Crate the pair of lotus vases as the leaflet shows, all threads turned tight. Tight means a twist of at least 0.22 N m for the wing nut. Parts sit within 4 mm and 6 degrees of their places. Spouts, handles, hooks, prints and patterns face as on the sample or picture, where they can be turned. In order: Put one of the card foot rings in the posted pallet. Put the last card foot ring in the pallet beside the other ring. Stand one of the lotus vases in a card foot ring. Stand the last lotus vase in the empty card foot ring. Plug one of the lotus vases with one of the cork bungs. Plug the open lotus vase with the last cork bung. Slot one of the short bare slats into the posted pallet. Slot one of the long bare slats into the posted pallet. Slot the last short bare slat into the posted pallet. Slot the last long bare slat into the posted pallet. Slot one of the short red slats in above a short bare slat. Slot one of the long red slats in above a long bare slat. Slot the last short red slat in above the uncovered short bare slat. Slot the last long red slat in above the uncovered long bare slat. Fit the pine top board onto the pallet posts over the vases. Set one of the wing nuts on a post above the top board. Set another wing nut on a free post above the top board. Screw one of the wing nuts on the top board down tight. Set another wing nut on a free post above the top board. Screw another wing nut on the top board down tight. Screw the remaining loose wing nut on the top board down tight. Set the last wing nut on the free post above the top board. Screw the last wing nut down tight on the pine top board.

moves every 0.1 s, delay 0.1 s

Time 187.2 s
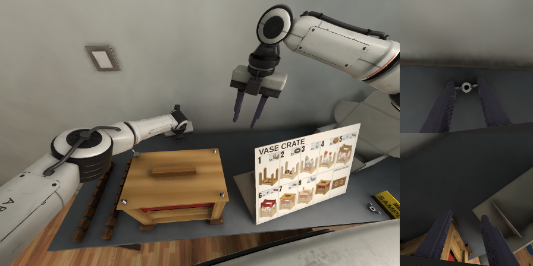C546 R535577337500600500587500450049e598527301 L467641378488588545597500526037e440552288 E488546

hold
hold
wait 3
L500487500
L500473500
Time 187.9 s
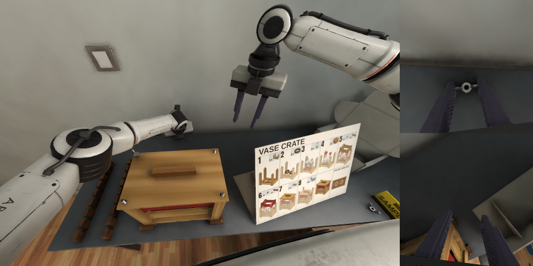C546 R535577337500600500587500450049e598527301 L467641378488588545597500526037e439551289 E488546

L499460500
L500454498500499499500
L498452490500496500500
L496454480499492500500
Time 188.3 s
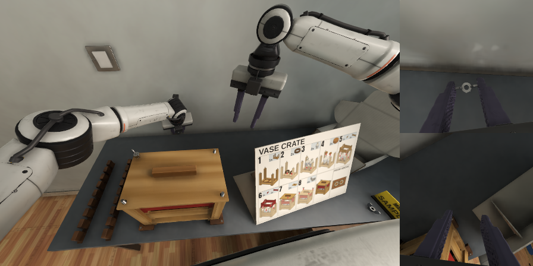C546 R535577337500600500587500450049e598527301 L467623378487588546596500527037e431537290 E488546

L493460469499488500500e480462496
L492467461499485500500e483463494
L491471456499483500500
L491471455499482500500
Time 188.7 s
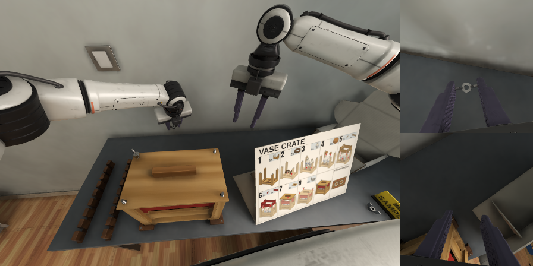C546 R535577337500600500587500450049e598527301 L464606363479588543590499544037e423521288 E488546

R500500500 L491471455499482500500
L491471455499482500500
L491471456499482501500
L492471455499483501500
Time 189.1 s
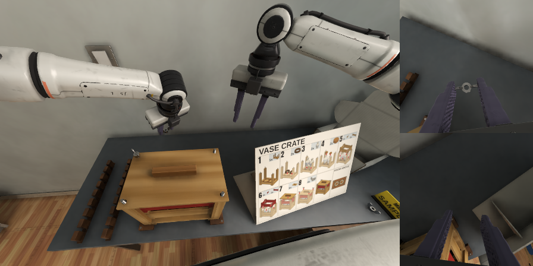C546 R535577337500600500587500450049e598527301 L460593344469588536575499566037e418509283 E488546

L492471455499483500500
L492471455499482500500
L492471454499482500500
L493471454499482500500
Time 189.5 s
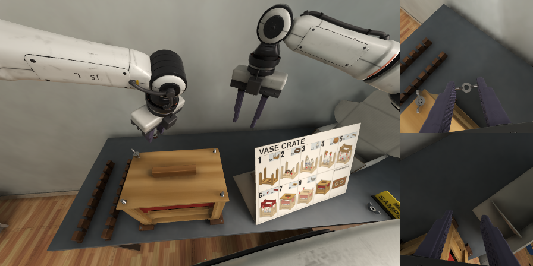C546 R535577337500600500587500450049e598527301 L456580324461588527556499583037e415500278 E488546

L493471455499482500500e496478486
L493471455498482500500e497478485
L493471454499482500500e498473480
L493471454499482500500e499470475
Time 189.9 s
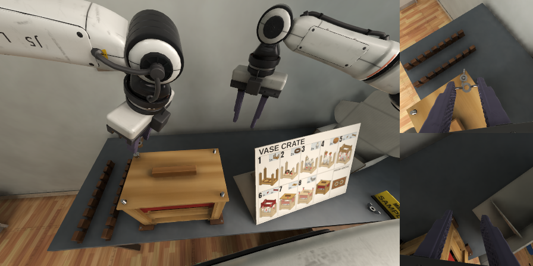C546 R535577337500600500587500450049e598527301 L453567304456588516532499595037e412489270 E488546

L494472454499482500500e499472474
L495476456499482500500e501472471
L495488462499481500500e502479477
L497503469499481500500e501491489
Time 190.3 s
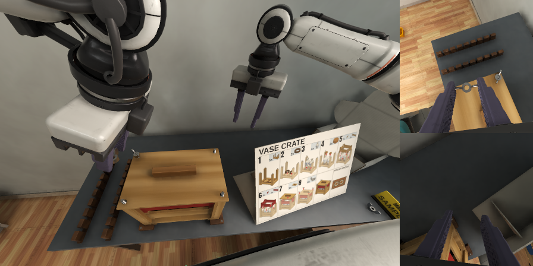C546 R535577337500600500587500450049e598527301 L450555285453588504506499600037e412478259 E488546

Re500496499 L498523480499481499500e502502504
L499538489499482499500e505509514
L501544495499484500500e507513519
L501542498500487500500e504519521
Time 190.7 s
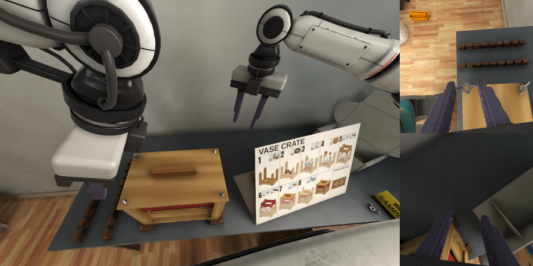C546 R535577337500600500587500450049e599526301 L449567277454588490478500598037e414481263 E488546

L501532499500492499500e500518517
L500522499500496499500
L500511500
hold
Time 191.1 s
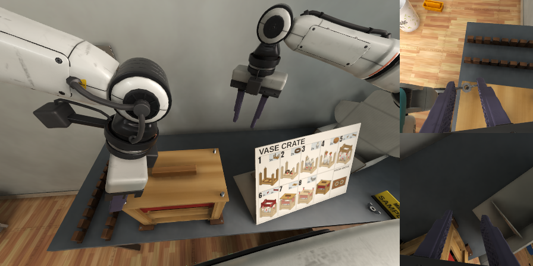C546 R535577337500600500587500450049e599526301 L449580276455588484467501595037e415486268 E488546

hold
hold
hold
L500501501
L499503501
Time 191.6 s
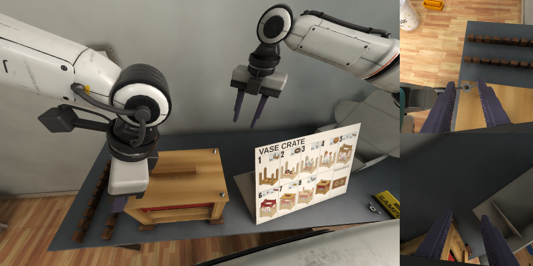C546 R535577337500600500587500450049e599526301 L449580277456588485468500595037e415486269 E488546

L499504500500503500500
L500503500500507500500
L500503500500512500500
L500503500500516500500
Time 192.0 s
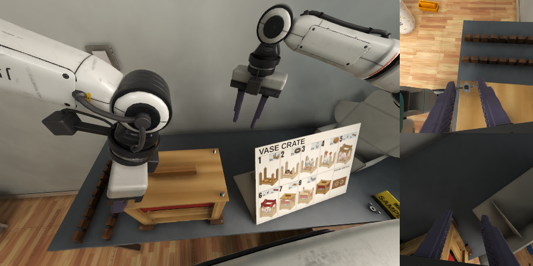C546 R535577337500600500587500450049e599526301 L449582277454588489478500597037e415487269 E488546

L500503500500517500500
L500503501500518500500
L500503501500518500500
L500504500500518500500
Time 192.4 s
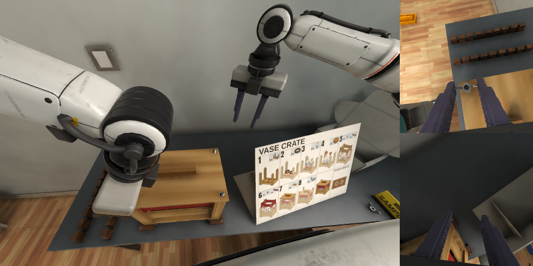C546 R535577337500600500587500450049e599526301 L449583277453588502505500600037e415487269 E488546

L500504500500516500500
L500504500500514500500e500498498
L500502500500515500500e499497497
L500501501500517500500
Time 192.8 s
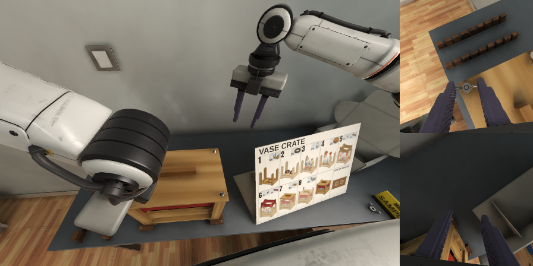C546 R535577337500600500587500450049e598526301 L449584277455588514529500596037e415486268 E488546

L500501501500518499500
L500501501500516499500
L500501500500510500500
hold
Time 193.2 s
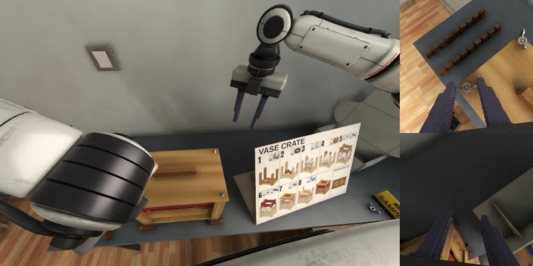C546 R535577337500600500587500450049e599526301 L449584277459588523550500587037e412486267 E488546

hold
hold
Re501491498
Re501481496
Re501476494
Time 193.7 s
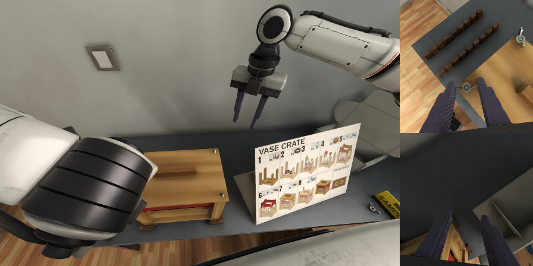C546 R535577337500600500587500450049e599522300 L449584277459588524550500587037e412486267 E488546

Re500476494
Re499477494
Re497476494
Re496476493
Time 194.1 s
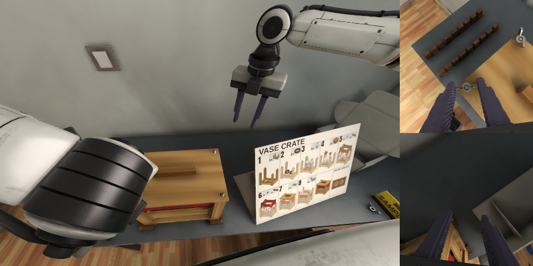C546 R535577337500600500587500450049e598512298 L449584277459588524550500587037e412486267 E488546

Re495476493
Re494477493
Re492476492
Re493481493
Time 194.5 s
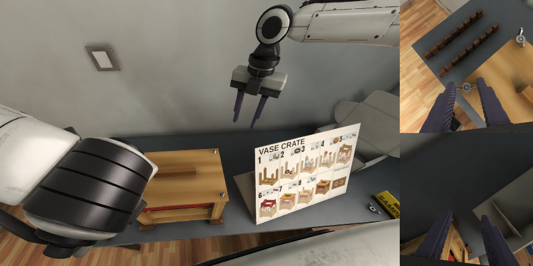C546 R535577337500600500587500450049e596501294 L449584277459588524550500587037e412486267 E488546

hold
hold
hold
R511505504500502499485e508510501 L500501500500500500511
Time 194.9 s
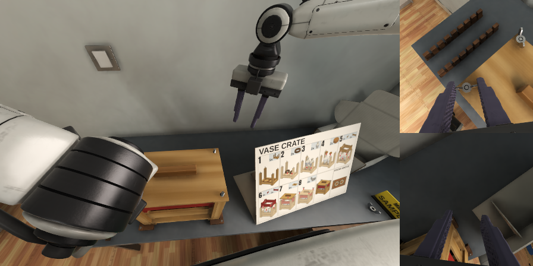C546 R535577337500600500587500450049e595499293 L449584277459588524550500587037e412486267 E488546

R524512508501505499500e516516499
R535518512501508499500e521521496
R541520514502509498500e522523494
R544521516502509497500e522522492
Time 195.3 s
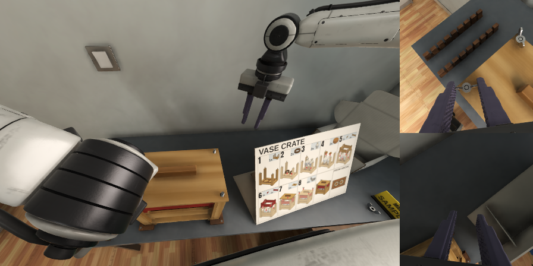C546 R546583341502600501582499443034e603508292 L449584277459588524550500586047e413486267 E488546

R545522517502509497500e520523492 L500500500499500499500
R546522516502509497500 L501499500496500494500
R546522516502510497500 L501498500494500488500
R545522516502510497500 L500497499493500486500
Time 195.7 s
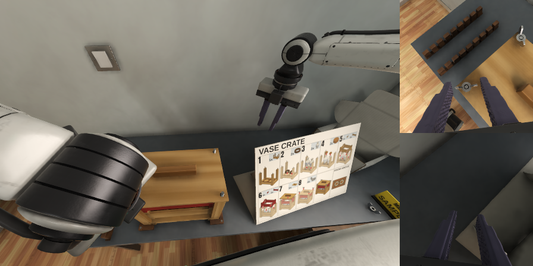C546 R566592348506600504573498432034e611516288 L449584277465591520550500586048e403488265 E488546

R546522516503509497500 L500497499492500486500
R547522516503509497500 L501498500492500486500e465516481
R546522516502509497500e507516496 L501500500492500487500
R545522516502509497500e504515499 L500501500492500487500
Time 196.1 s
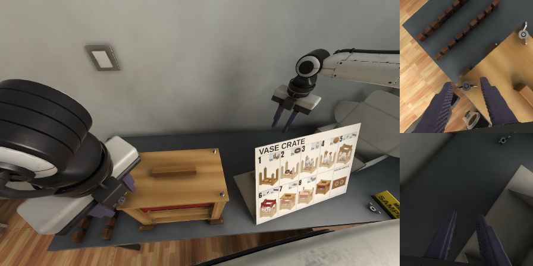C546 R587602355511599505562498422034e615523286 L449583277485599509550500586048e387496257 E488546

R545523516503510497500e502510500 L499500500493496487500
R546522516503510497500e499508503 L500500500496478491500
R546522515502509498500 L500500500499459497500
R546522516502509498500 L501500501500450501500
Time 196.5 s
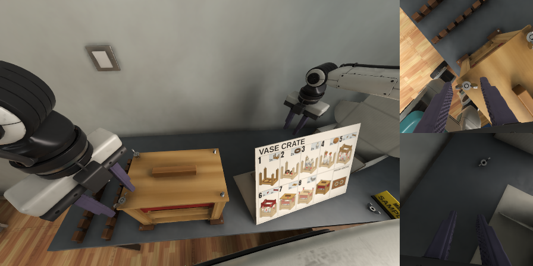C546 R607612362515599506550498413034e614527288 L449583277501600500529500596048e380500251 E488546

R546522516503510497500 L501500500500449501500e506487497
R545521516503509497500 L500500500500449500500
R543522516503509497500 L499500500500449500500
R534526513502509497500 L500500500500449500500e506487496
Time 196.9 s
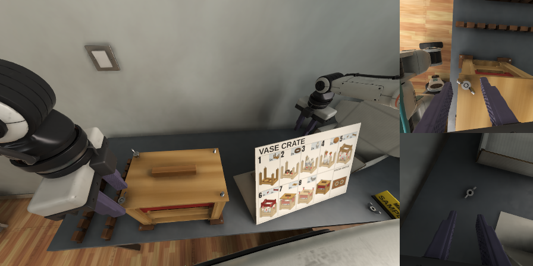C546 R628621369519598507537499407034e609534294 L449583277500600500454500589048e382496250 E488546

R523529509502508497500 L498500499500452500500
R511526505502505498500 L484500492500467500500
R503520502501502499500 L472500486500484500500
R499510501 L470500495500493500500
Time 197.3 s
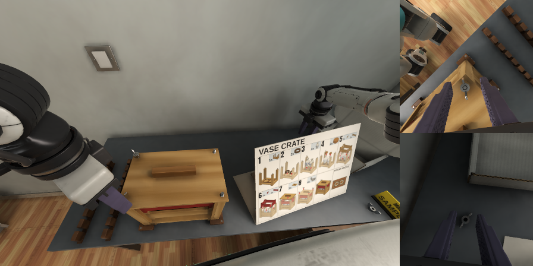C546 R636634371523597506527500404034e602544299 L445583275500600500412500548048e378495242 E488546

L476500510500494500500e488508485
L488501524500494501500
R500501500 L501500531500494501500
L515500527500494501500
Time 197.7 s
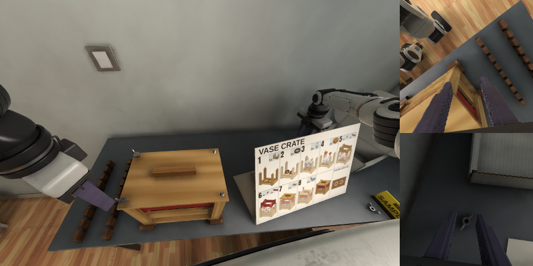C546 R636635372523597507527500404034e602545299 L437584280501600500408501539049e377497242 E488546

L524500519501493500500
L526500499501493500500
L521500482500494500500e512488504
L509500470500494500500e501491490
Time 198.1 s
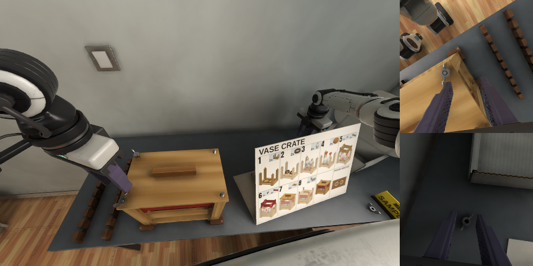C546 R636635372523597507527500404034e602545299 L446584284500600500405500530048e385492249 E488546

L495500465500494500500e488498478
L483501470500494499500e479506471
L475501484500494499500
L475501503499493500500
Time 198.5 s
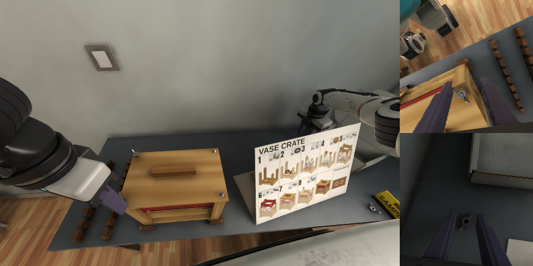C546 R636635372523597507527500404034e602544299 L443584272500600501402500521049e377494238 E488546

L480500519499493501500
L493500529499494501500
L506500532500494500500
L518500524501493500500
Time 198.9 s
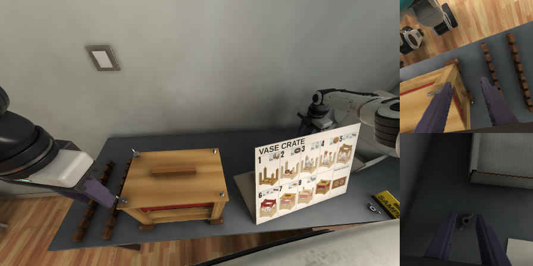C546 R636635372523597507527500404034e602544299 L437584280500600499401500511048e378495242 E488546

L525500508501493500500e522485520
L524500489501494500500
L518500474501494500500
L504500465500494500500
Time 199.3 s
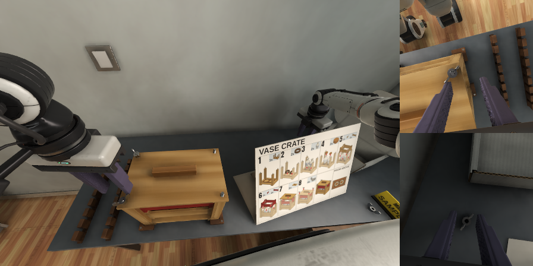C546 R636635371523597507527500404034e602544299 L446584280500600500400500501048e385490247 E488546

L494500466500494499500
L493500479500496499500
L497501493
hold
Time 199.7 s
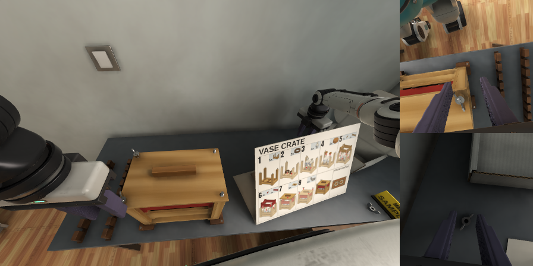C546 R636635372523597507527500404034e602544299 L445584270501600501400501494049e381490241 E488546

hold
hold
hold
L488500499500497500500
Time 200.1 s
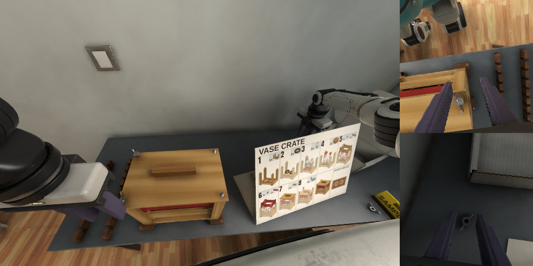C546 R636635372523597507527500404034e602544299 L445584270500600500400500494048e381490241 E488546

L477500501500495500500
L476500513500494500500e483520491
L483500526500493501500
L497500533500493501500
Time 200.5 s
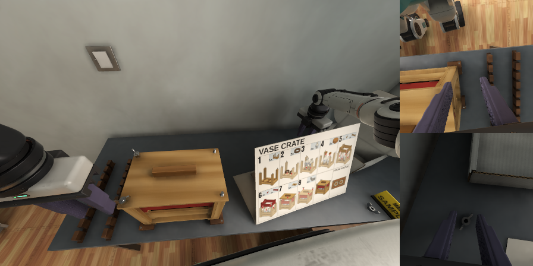C546 R637635372523597507527500404034e602545299 L437584275501600500401501485049e375497237 E488546

L511500530500493501500
L522500514500494500500
R500500500 L526500497501494500500
L523500480501493500500
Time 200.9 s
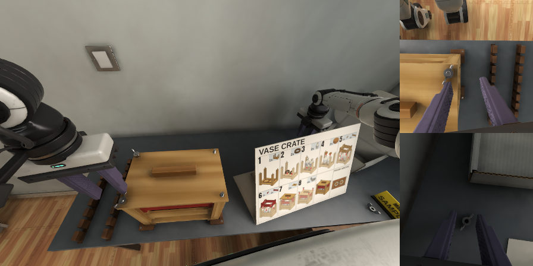C546 R636635372523597507527500404034e602545299 L444584281500600500403500476048e382493247 E488546

L515500468500493500500
L502500465500494499500e494495482
L488500472500494499500e485502474
L478501487499494499500e480511474
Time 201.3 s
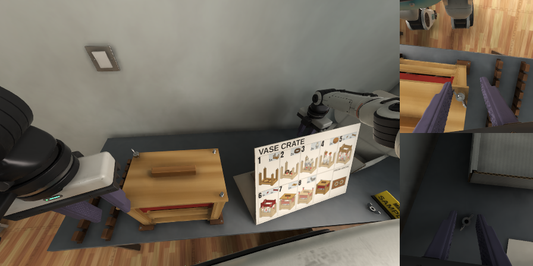C546 R636635372523597507527500404034e601545299 L445584268500600501406500466049e380490240 E488546

L474501504499494500500
L478501520499493500500
L487500531500493500500e495513509
L501500530500494501500e506505522
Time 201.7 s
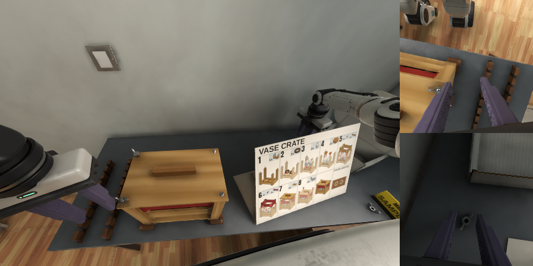C546 R636635372523597507527500404034e602544299 L437584275501600500410501457048e375497237 E488546

L516500521500494501500
L526500505501493501500
L529500489501493500500
L521500476501494499500
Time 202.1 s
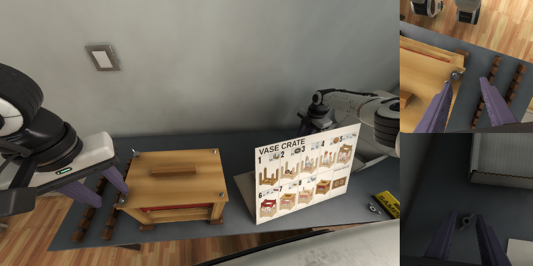C546 R636635372523597507527500404034e602544299 L446584278499600500415499448048e383492247 E488546

L511500470500494499500
L503500479
hold
hold
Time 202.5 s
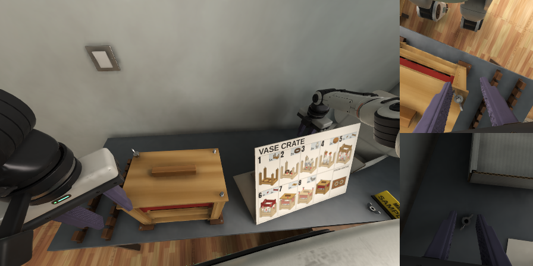C546 R636635372523597507527500404034e602544299 L449584269500600500417500444049e383490245 E488546

hold
R500507499 L501502513500499500500
R500514498 L501504525
R500518499 L501506521500499500500
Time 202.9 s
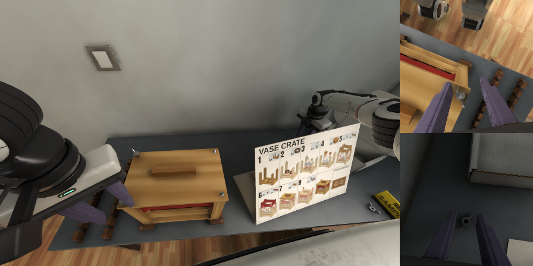C546 R636638371523597506527500404034e601546299 L449585275500600500418500443048e384491248 E488546

R500515500 L500506509
R500508500 L500504502
hold
hold
